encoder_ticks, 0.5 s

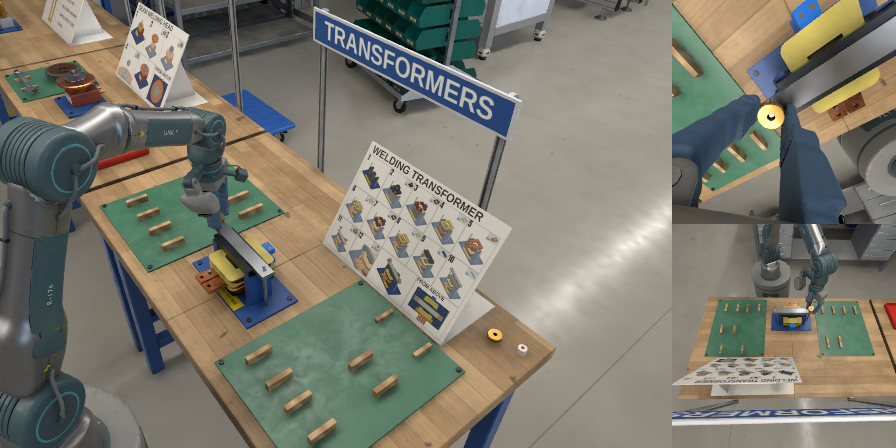R joints -30 19 96 -1 65 -102, 492 263 132, 1 -1 -100, -74 -68 0, 31. Torso joints 35. Base. Camera 124 -666 929, 48 61 -63, 81 -59 4
1707,2269,3137,2040,2785,885,31,35,0,0,2048

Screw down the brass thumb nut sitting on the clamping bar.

1688,2281,3119,2045,2793,1689,21,35,0,0,2048
